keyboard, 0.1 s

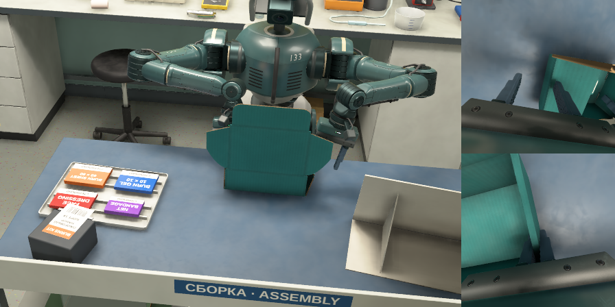R 30 976 1370, -3 95 -30, -99 0 10, 8. L 300 920 1284, -22 97 -11, -97 -21 14, 60. Base. Camera 1013, 2 57 82, 100 -3 0

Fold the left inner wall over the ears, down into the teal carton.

R> x8 L> a8 f1 w1
